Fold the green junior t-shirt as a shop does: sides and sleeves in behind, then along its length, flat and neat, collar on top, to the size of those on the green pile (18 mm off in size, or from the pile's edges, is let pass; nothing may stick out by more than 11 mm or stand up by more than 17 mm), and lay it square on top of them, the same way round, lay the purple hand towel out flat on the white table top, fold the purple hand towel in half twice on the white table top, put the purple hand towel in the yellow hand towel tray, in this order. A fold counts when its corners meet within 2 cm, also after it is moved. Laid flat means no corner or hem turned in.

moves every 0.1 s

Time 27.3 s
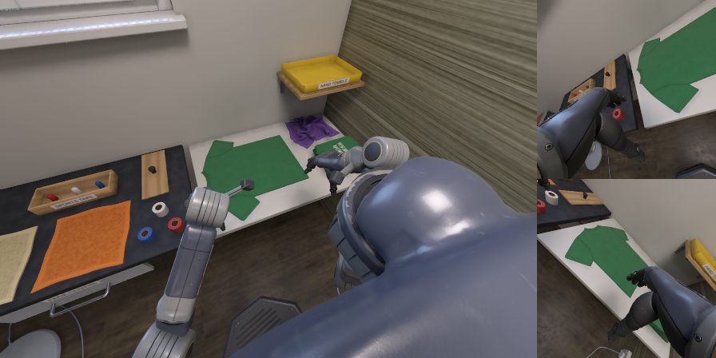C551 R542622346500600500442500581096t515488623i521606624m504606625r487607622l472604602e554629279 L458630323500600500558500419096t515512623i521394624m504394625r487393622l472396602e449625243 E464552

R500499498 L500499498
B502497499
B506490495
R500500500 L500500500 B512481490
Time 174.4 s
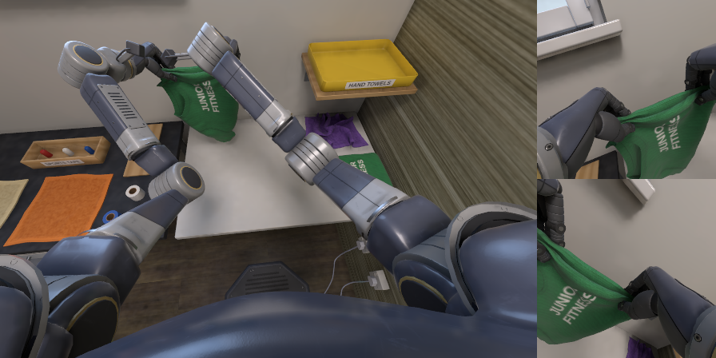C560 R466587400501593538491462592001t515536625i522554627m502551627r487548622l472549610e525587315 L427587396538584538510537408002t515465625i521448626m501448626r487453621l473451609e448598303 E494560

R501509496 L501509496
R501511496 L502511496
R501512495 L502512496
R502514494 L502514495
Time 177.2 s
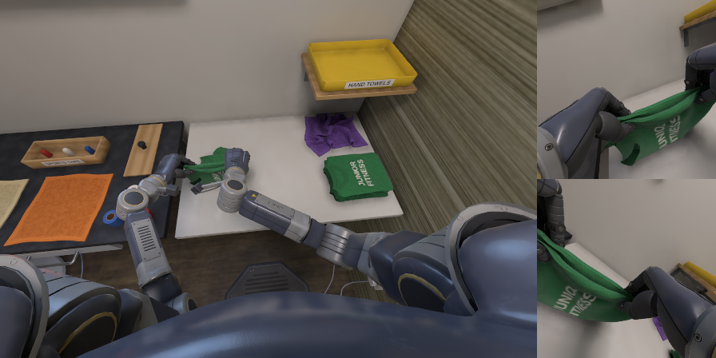C559 R471645351500590544491456589001t515536625i522554627m502551627r487548622l472549610e545626276 L432645347537582544509544411002t515465625i521447626m501448626r487453621l473451609e449629236 E494560

R503521477 L503521477501500500500
R503520477501500500500 L503520477502500500500
R503519477 L503519477e489492470
R503519477501500500500 L503519478501500500500
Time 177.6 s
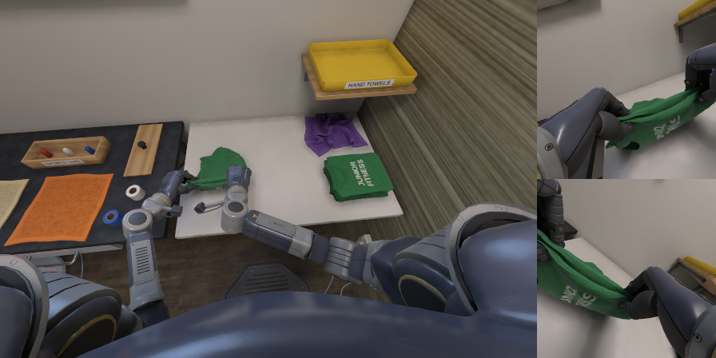C559 R472654341500589546491455589001t515536625i522554627m502551627r487548622l472549610e548628268 L433654337538581546509546412002t515465625i521447626m501448626r487453621l473451609e445627222 E494560

R503518478502500500500 L503518478
R503517479 L503517478501500500500
R503516479501500500500 L503516479502500500500
R503515479 L503515480
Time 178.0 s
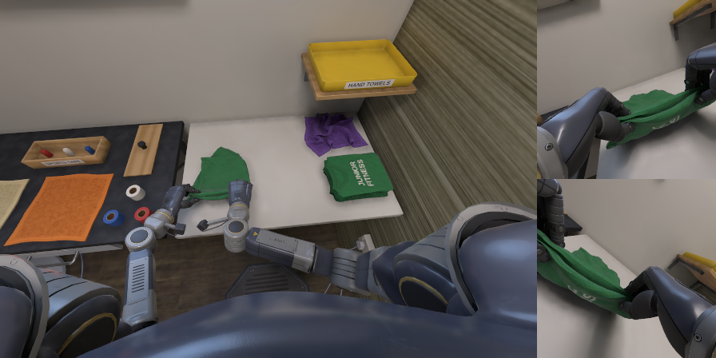C559 R473662332500588548491453588001t515536625i522554627m502551627r487548622l472549610e551629262 L434662328537580547510547412002t515465625i521447626m501448626r487453621l473451609e443623212 E494560

R503514480501500500500 L503514480
R503513481 L503513480501501500500
R503513481 L503512481
R502512482501500501500 L503511483501500500500
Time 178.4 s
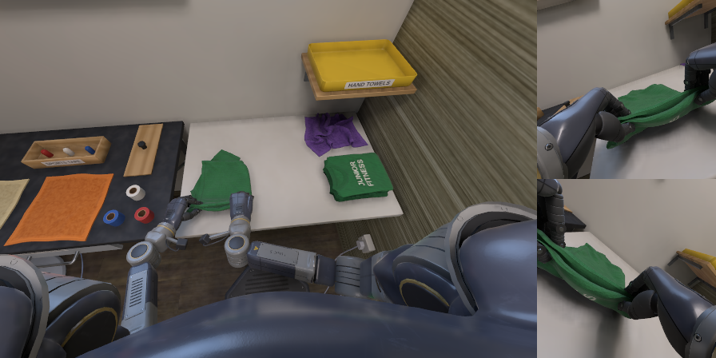C559 R474668324500587548491452587001t515536625i522554627m502551628r487548622l472549610e553629258 L435668320538579548509548413002t515465625i521447626m501447626r487453621l473451609e444620206 E494560

R503511483 L502511483
R503509485501500500500 L502510484
R502509485 L502509485501500501500
R502508486 L503508487
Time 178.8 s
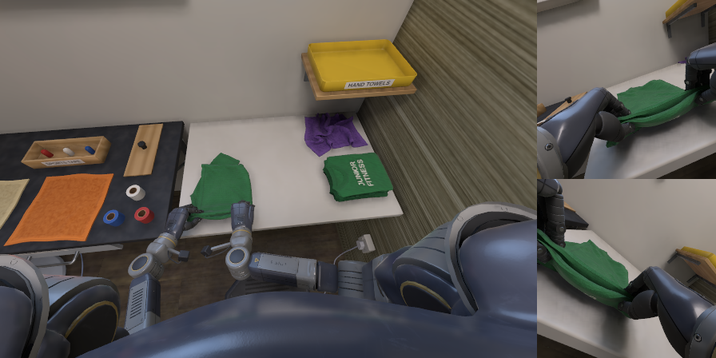C559 R474672318500587549491451587001t515536625i522554627m502551628r487548622l472549610e554630256 L435672314537579549509550414002t515465625i521447626m501447626r487453621l473451609e447618203 E494560

R502507487 L502507487
R502507489501500500500 L502506489
R501506491 L501505491
R501503494 L501503494
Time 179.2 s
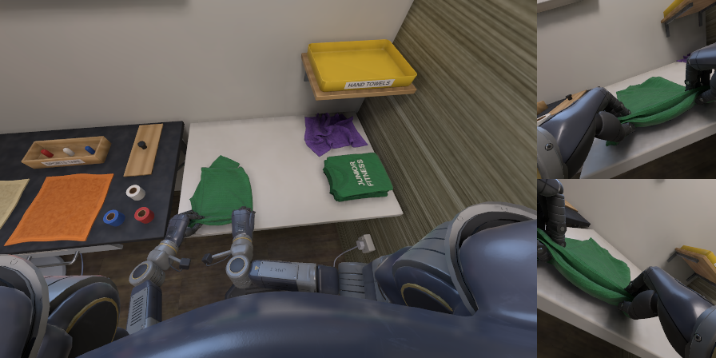C559 R475675313500586550491450586001t515536625i522554627m502551628r487548622l472549610e555630256 L436675310537579549509550414002t515465625i521447626m501447626r487453621l473451609e449617201 E494560

hold
hold
hold
L500500499501500500500
Le497500499
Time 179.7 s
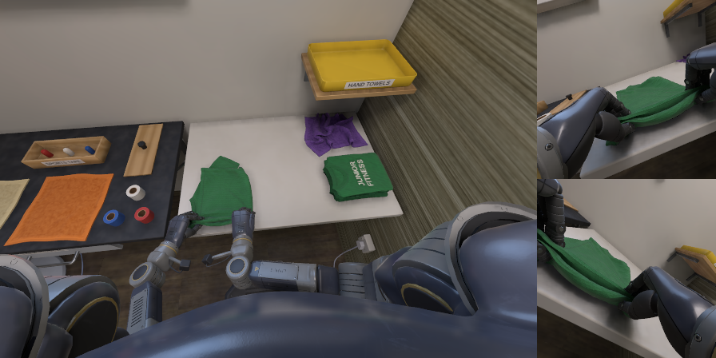C559 R475675313500586550491450586001t515536625i522554627m502551628r487548622l472549610e555630255 L436675309537579550509550414002t515465625i521447626m501447626r487453621l473451609e450617201 E494560

R499500500
L501499500
R500500500
hold
hold
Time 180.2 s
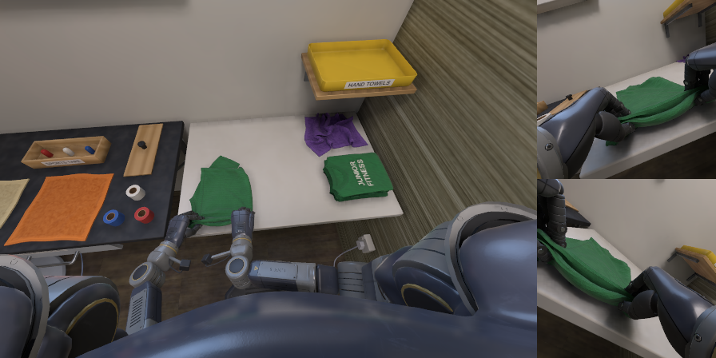C559 R474675313500586550491450586001t515536625i522554627m502551628r487548622l472549610e554630256 L436675309537579550509550414002t515465625i521447626m501447626r487453621l473451609e449617200 E494560

R501500498502500500500t506545475i497474487m503486491r500502500l500502500 L501500498501500500500t506457477i497525488m504511494r500498501l499498500
R501499496503500501500t502523490i499493497m502500497r500511501l499509501 L501499496503500500500t503478490i499507496m503501497r500490501l499494501
R501499494504500501500t500496498i499510499m501514498r500520500l499520501 L501499494504500500500t500504498i500489499m501487499r500480501l498482501
R501499493504500501500t499485499i499517499m500518498r499523501l500522500 L501499492504500501500t499514500i499482499m500484500r499479500l500480500
